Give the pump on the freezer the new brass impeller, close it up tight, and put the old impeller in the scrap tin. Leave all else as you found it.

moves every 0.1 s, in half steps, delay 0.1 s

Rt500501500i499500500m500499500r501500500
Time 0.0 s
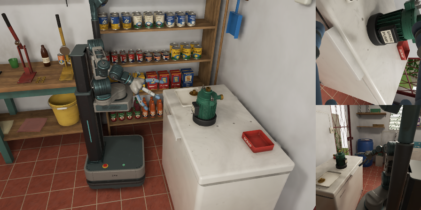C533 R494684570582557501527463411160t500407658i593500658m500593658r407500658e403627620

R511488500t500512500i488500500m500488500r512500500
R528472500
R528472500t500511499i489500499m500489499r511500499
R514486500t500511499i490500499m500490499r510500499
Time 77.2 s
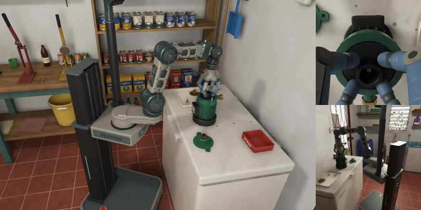C533 R575679569499600500556500583039t500471657i531500657m500529658r470500658e510606541

Rt500505500i495500500m500494500r505500500
Rt500499500i495500500m500499499r505500500
Rt500501500i499500500m500497499r501500500
Rt500509496i489500495m500486494r511500495
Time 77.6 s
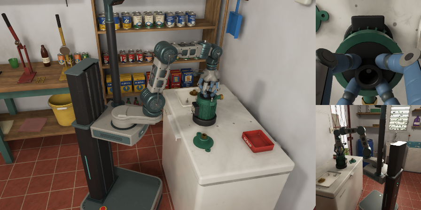C533 R575679569499600500556500583037t500472658i528500658m500527658r473500658e510606541

Rt500517493i478500489m500475488r522500489
Rt500521489i470500483m500468482r530500483
Rt500520490i471500484r529500484
R500498500
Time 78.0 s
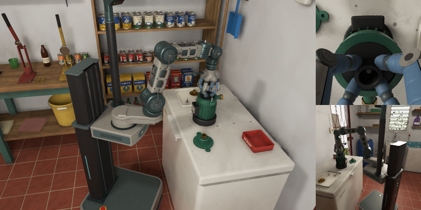C533 R575679569499600500556500583032t500474657i526500657m500526658r475500657e510606541

R500490500t500519491
R500478500
R500462497
R503454492501500499500
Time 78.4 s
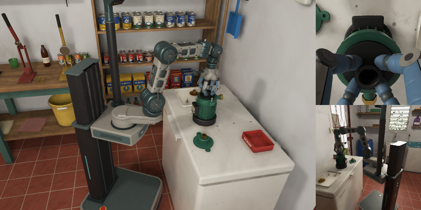C533 R575675568499600500556500583032t500474657i526500657m500525658r475500657e509606540

R507458479503500494500
R510470462504500490500
R515484444504500484500
R518494429506500477500
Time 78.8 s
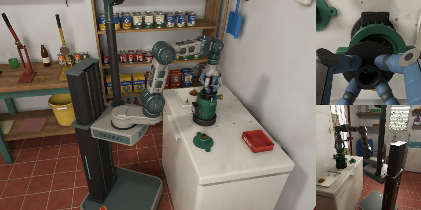C533 R578668561506600503556494583032t500474657i526500657m500525658r475500657e505605536

R522498417505500470500
R524500410502500467500
R522504411500500472500
R524512418497502480500
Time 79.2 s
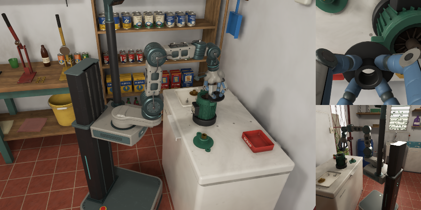C533 R583668543527596506553480582032t500474657i526500657m500525658r475500657e495603526

R522534425496502487500
R521554432493502493500
R521570432
R522576431493502499500
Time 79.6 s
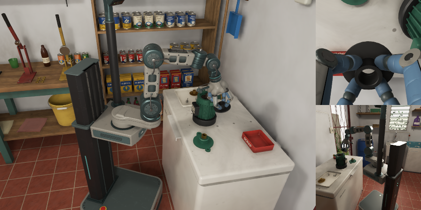C533 R588679527533594502553480583032t500474657i526500657m500525658r475500657e496604522

R522578428493502501500
R521578430493500507500
R523578430496500518500
R525576431498502527500
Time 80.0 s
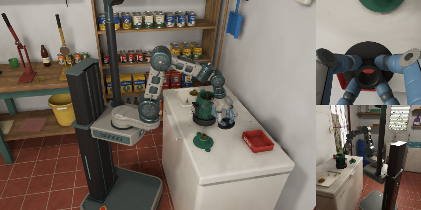C533 R593696512527596498554487583032t500474657i526500657m500525658r475500657e509606518

R523572435501502533500
R521566438504500533500
R519564445504500527500
R515564455503500520500
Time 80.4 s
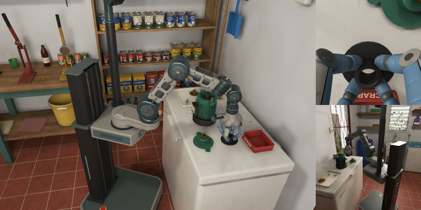C533 R597711499504600500556498583032t500474657i526500657m500525658r475500657e529617511

R509558475501500510500
R503550489500500503500
R501536496
R501524499
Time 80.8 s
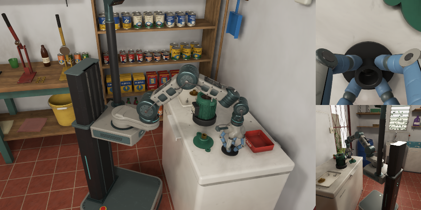C533 R599722495499600501556500583032t500474657i526500657m500525658r475500657e536624508

R500512500
hold
hold
Rt500510496i485500493m500484493r515500493
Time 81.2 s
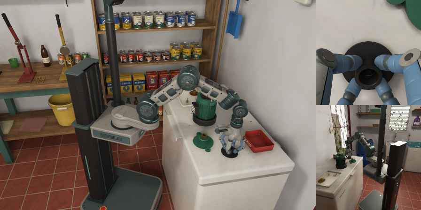C533 R599723495499600501556500583032t500474657i526500657m500525657r475500657e536624508

R500496500t500499500i501500500m500499500r501500500
R500494500t500498500i502500500m500502500r498500500
R500490500t500496500i504500500m500504500r496500500
R500482500t500493500i507500500m500509500r493500500
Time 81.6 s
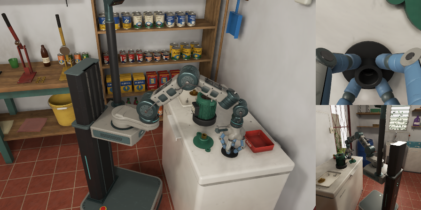C533 R599722495499600500556500583038t500471657i529500657m500528658r472500657e536624508

R500474500t500493500m500508499r493500500
R499470501t500496500m500505499
R499464504
R494454517499500496500
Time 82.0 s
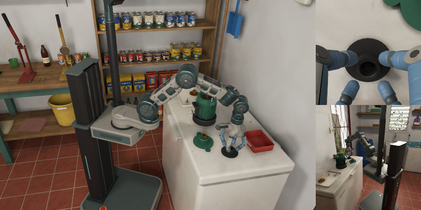C533 R598715495500600500556500583051t500465657i535500657m500535657r465500657e534622509

R487444532497500489500
R480438551496500479500
R477438562496500470500
R474436568499500467500
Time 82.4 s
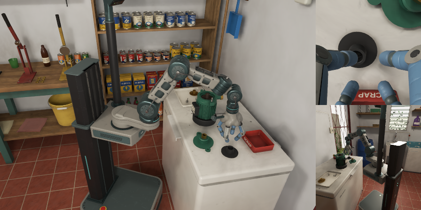C533 R595703505515599498556494583051t500465657i535500657m500535657r465500657e519611515

R472434569500500469500
R472434572503500475500
R474432573504498484500
R474430573507498496500
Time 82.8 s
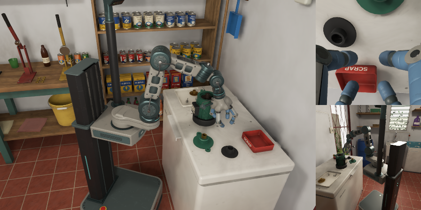C533 R590688520533594499553482583051t500465657i535500657m500535657r465500657e499604521

R475430575508498500500
R475430575508498503500
R477432573508498506500
R478446572506498509500
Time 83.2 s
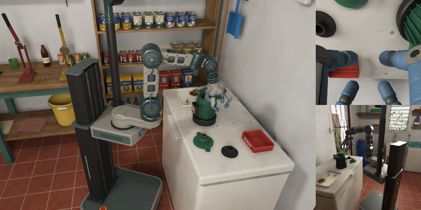C533 R584673536533594505552478582051t500465657i535500657m500535657r465500657e492603524

R477464573506498511500
R475482583504500516500
R472494592503500520500
R472498592501498518500
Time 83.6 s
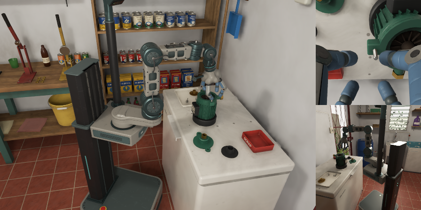C533 R578668554522597507554481582051t500465657i535500657m500535657r465500657e494603529

R475498580500498514500
R481498558498500510500
R487500538500500506500
R494502520
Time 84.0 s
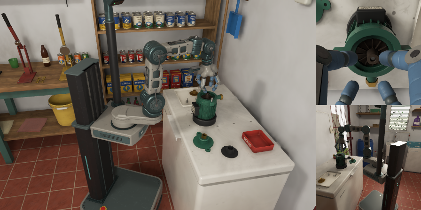C533 R573668567515599507555486582051t500465657i535500657m500535657r465500657e497604535

hold
hold
hold
hold
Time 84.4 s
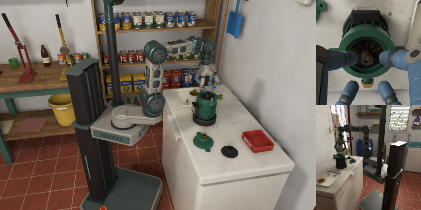C533 R573668568515599507555486582051t500465657i535500657m500535657r465500657e497604535

hold
R503518500497500506500t500504500i495500500m500496500r505500500
R507536501496500513500
R511544503493500515500t500504500r505500500
